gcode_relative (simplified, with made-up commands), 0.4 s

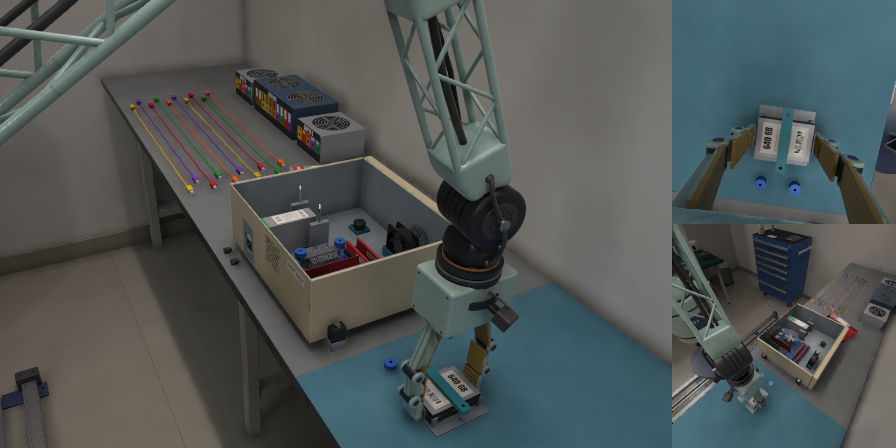R 772 -98 823, 1 0 -100, -100 0 -1, 104. Base. Camera 282 -554 1512, 44 73 -52, 87 -49 5

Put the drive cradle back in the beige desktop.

G91 G1 X-0.4 Y0.0 Z29.6 A0.0 B0.0 C0.0 S98.1
